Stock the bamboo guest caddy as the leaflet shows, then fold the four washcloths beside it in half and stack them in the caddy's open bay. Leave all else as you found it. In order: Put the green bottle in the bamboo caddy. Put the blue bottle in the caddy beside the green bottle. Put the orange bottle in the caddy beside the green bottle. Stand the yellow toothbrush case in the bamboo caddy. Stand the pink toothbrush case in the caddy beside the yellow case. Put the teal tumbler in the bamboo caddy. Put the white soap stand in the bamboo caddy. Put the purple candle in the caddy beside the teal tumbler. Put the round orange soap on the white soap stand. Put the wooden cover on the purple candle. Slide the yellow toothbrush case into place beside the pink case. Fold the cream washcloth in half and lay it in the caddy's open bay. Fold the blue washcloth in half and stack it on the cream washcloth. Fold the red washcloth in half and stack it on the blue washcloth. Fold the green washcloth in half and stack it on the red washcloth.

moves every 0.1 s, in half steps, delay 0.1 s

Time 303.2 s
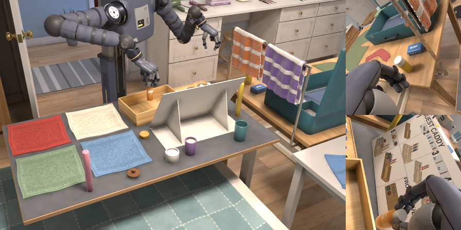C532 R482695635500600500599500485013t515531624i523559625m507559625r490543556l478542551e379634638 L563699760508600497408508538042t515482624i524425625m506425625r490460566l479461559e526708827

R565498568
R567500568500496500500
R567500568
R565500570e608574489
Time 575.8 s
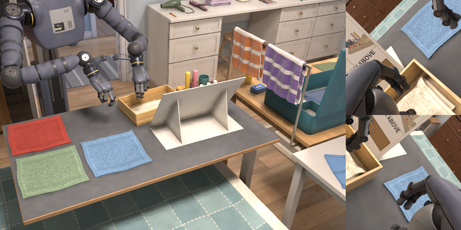C532 R431716622500600500582500443032t515523624i524570626m507571625r490540566l478539559e338675600 L465718649500600500467500594032t515476625i523429626m507429625r490460566l479461560e461688750

L500490500
hold
hold
L500500500
B500500499
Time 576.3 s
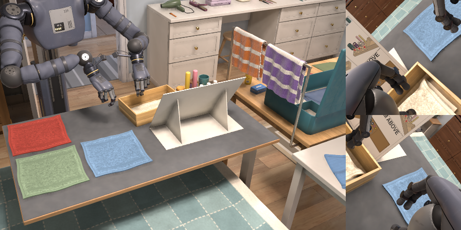C532 R431715621500600500583500444032t515523624i524570626m507571625r490540566l478539559e338675600 L465715649500600500466500594032t515476625i523429626m507429625r490460566l479461560e462687749

B500500490
B500500473
R498500498 L497498496 B500500456
B500500444
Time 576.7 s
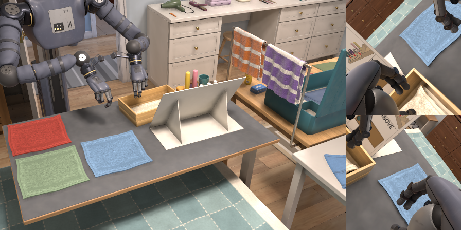C532 R426715617500600500580500439032t515523624i524570626m507571625r490540566l478539559e333675600 L461715643500600500471500596032t515476625i523429626m507429625r490460566l479461560e463687745

R495500497 B500500440
L498500498 B500500442
B500500451
B500500466
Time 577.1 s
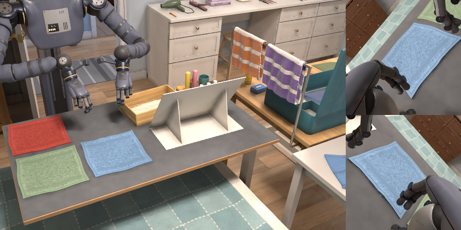C532 R405715605500600500568500426032t515523624i524570626m507571625r490540566l478539559e312675604 L445715623500600500488500599032t515476625i523429626m507429625r490460566l479461560e465687724

R502500502 L503500504 B500500484
R505500503 L505500503
L505500503
hold
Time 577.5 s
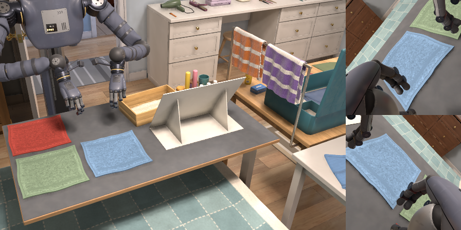C532 R400715602500600500564500423032t515523624i524570626m507571625r490540566l478539559e304675607 L441715619500600500493500600032t515476625i523429626m507429625r490460566l479461560e465687716

hold
hold
R506504489t500494500i500506500m500506500 L506504489t500506500i500494500m499494500
R516510475500498500500 L516512475500498500500
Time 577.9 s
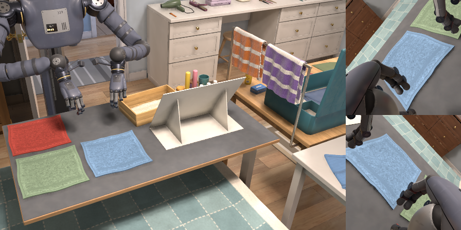C532 R401715602500600500564500423033t515523624i524570626m507571625r490540566l478539559e305675607 L441715619500600500493500600033t515477625i523429626m507429625r490460566l479461560e465687717

R525516459 L524518461
R532522448500498500500 L530522450500498500500
R534524441500496500500 L533524444500496500500
R536524439 L534526441
